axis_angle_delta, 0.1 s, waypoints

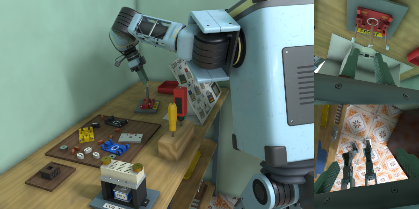R 330 -157 300, 0 0 -100, 0 -100 0, 110. L 557 383 149, -14 -38 -91, 94 -33 -1, 30. Base. Camera -723 545 572, 91 -15 -39, -18 -98 -4

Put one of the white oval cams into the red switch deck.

right position: -0.1 0.1 0.1; rotation: -0.10 0.99 0.14 0.2
left position: 0.5 -0.4 -0.7; rotation: -0.13 -0.94 0.32 0.3; gripper: 2.8
base: 0.0 0.0 0.0
